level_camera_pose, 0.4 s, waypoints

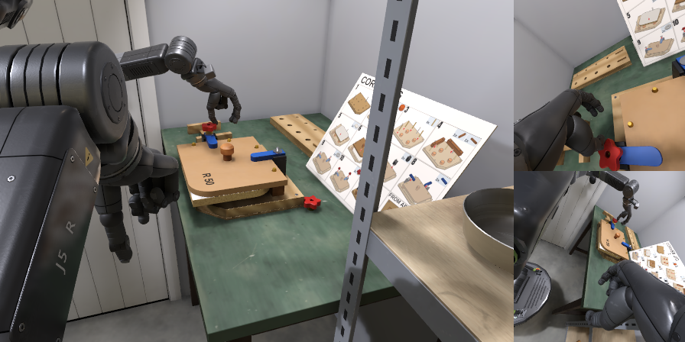R -144 267 350, 0 100 0, 3 0 100, 35, tips 15 12 124, 15 81 125, 6 43 75, -10 40 67, -21 39 59. L -93 364 991, 2 100 1, -78 2 -62, 40, tips 4 -25 122, 24 -80 125, 6 -80 125, -10 -40 66, -21 -39 60. Base. Camera 492, 0 47 88, 100 -1 0
R464567337500600500503500600035t500500500i500500500m500500500r500500500l500500500 L477591498502600501422502438040t500500500i500500500m500500500r500500500l500500500 B500500500

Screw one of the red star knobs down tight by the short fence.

Rl501499500 L472592493502600501422502437055t519516502 B500499499
